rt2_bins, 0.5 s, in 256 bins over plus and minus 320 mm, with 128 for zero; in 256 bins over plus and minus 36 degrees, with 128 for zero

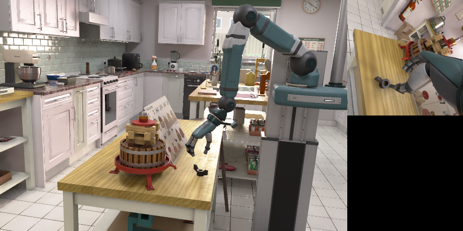R 285 -401 105, -11 -9 -99, 63 -78 0, 48, tips 15 15 124, 21 78 125, 4 78 125. Base. Camera 1544 -230 531, -95 -22 -21, -23 97 4

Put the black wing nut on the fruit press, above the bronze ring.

0 127 132 120 126 129 130 128 128 128 128 128 128 128 128 128 128 128 128 128
